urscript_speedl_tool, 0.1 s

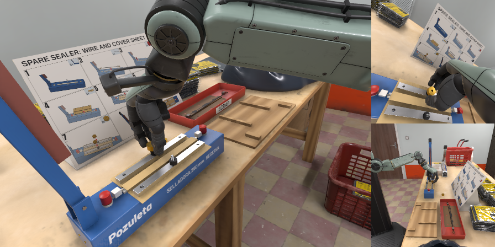R -91 252 392, 0 100 0, -54 0 84, 26, tips 19 32 149, 31 78 150, 8 77 150, -13 52 67. Base. Camera 352, -4 48 88, 100 9 0

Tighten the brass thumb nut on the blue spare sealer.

speedl(in_tool([-0.004, 0.005, -0.001, -0.03, 0.02, -1.20]), a=5)
rq_move(196)
set_thumb([0.000, 0.000, 0.000])
set_index([0.000, 0.011, 0.000])
set_middle([0.000, 0.021, 0.000])
set_ring([0.000, -0.021, 0.050])
set_base([0.000, 0.000, 0.00])
